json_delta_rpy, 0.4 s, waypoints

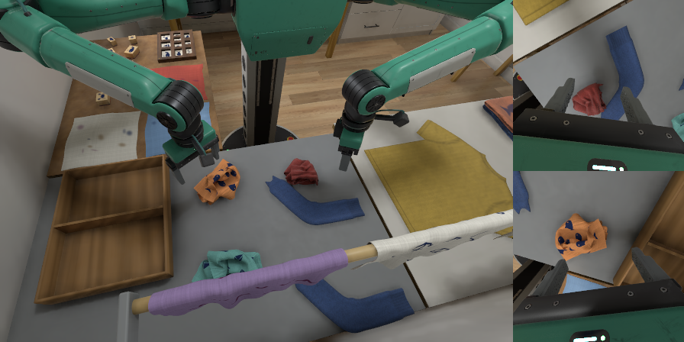R 468 -335 192, 0 0 -100, 50 -86 0, 101. L 515 68 183, 10 14 -99, 80 -61 0, 73. Base. Camera 826 -283 719, -50 15 -85, 24 97 3

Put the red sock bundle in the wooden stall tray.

{"right": {"position": {"x": 0.1, "y": 0.4, "z": 0.2}, "rotation": {"roll": -0.1, "pitch": 0.0, "yaw": 0.0}}, "left": {"position": {"x": 29.4, "y": 70.5, "z": 0.1}, "rotation": {"roll": 0.0, "pitch": -0.1, "yaw": -18.3}, "grip": 0.61}}
